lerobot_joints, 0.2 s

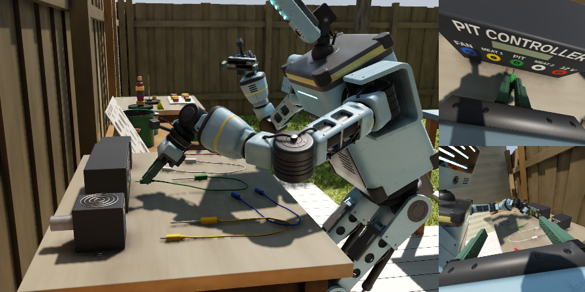R joints 40 45 50 127 -48 87 -23, 325 -340 1157, 35 93 -7, 93 -35 6, 110. L joints 98 32 -67 91 -140 77 55, 686 174 897, 64 0 -77, 0 -100 0, 12. Torso joints 372. Base. Camera 688 1341 1281, -17 -96 -25, -99 17 0
{"right_j1.pos": 39.7, "right_j2.pos": 44.8, "right_j3.pos": 49.7, "right_j4.pos": 126.6, "right_j5.pos": -48.1, "right_j6.pos": 87.3, "right_j7.pos": -23.5, "right_grip.pos": 100, "left_j1.pos": 98.4, "left_j2.pos": 31.7, "left_j3.pos": -67.3, "left_j4.pos": 91.3, "left_j5.pos": -140.4, "left_j6.pos": 77.3, "left_j7.pos": 54.5, "left_grip.pos": 11, "t1.pos": 372.5, "forward.pos": 0.0, "left.pos": 0.0, "turn_left.pos": 0.0}

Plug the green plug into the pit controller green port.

{"right_j1.pos": 39.7, "right_j2.pos": 44.8, "right_j3.pos": 49.7, "right_j4.pos": 126.5, "right_j5.pos": -48.2, "right_j6.pos": 87.3, "right_j7.pos": -23.5, "right_grip.pos": 100, "left_j1.pos": 98.8, "left_j2.pos": 30.8, "left_j3.pos": -67.2, "left_j4.pos": 89.6, "left_j5.pos": -140.3, "left_j6.pos": 76.8, "left_j7.pos": 53.8, "left_grip.pos": 0, "t1.pos": 372.5, "forward.pos": -0.2, "left.pos": 0.0, "turn_left.pos": 0.0}
